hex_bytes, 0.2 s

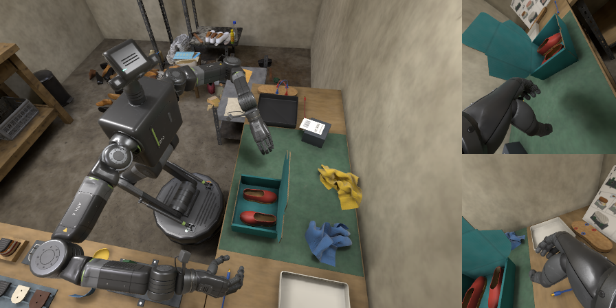R -36 789 129, 51 61 61, 77 0 -64, 40, tips 15 20 124, 21 74 125, 4 75 125, -13 75 122, -27 77 109. L 101 867 659, 30 95 1, -20 6 98, 72, tips 15 -3 124, 21 -90 125, 4 -90 126, -13 -90 122, -27 -91 109. Base. Camera 981, -4 81 58, 100 5 0

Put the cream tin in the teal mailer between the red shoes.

8027FB7FE800800800946800800800800800800800800800800800800800800800741A3282B78E8BC6FC3E2800800800800800800800800800800800800800800800800800800
